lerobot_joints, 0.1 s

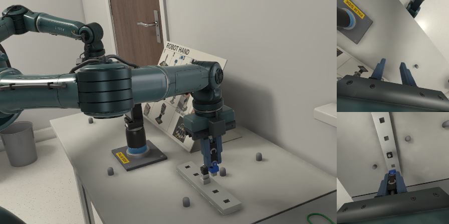R joints 103 65 -114 89 -85 78 -58, 478 -408 107, 1 -1 -100, 99 -17 1, 16. L joints 105 37 -108 101 -80 79 -98, 461 151 153, 0 0 -100, -35 94 0, 40. Torso joints 316. Base. Camera -57 -1090 567, 50 79 -36, 82 -56 -10
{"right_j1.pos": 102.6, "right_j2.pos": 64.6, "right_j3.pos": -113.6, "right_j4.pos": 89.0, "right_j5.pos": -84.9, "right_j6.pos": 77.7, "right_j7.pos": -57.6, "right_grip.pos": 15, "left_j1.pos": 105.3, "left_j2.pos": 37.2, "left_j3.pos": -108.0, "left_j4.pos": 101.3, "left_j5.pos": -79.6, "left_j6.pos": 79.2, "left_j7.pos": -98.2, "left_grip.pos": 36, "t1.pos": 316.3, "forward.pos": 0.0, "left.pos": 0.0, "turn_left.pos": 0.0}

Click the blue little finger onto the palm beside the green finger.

{"right_j1.pos": 104.6, "right_j2.pos": 64.6, "right_j3.pos": -112.4, "right_j4.pos": 89.4, "right_j5.pos": -84.3, "right_j6.pos": 80.6, "right_j7.pos": -57.3, "right_grip.pos": 8, "left_j1.pos": 105.3, "left_j2.pos": 37.2, "left_j3.pos": -108.0, "left_j4.pos": 101.4, "left_j5.pos": -79.7, "left_j6.pos": 79.2, "left_j7.pos": -98.2, "left_grip.pos": 36, "t1.pos": 316.3, "forward.pos": 0.0, "left.pos": 0.0, "turn_left.pos": 0.0}
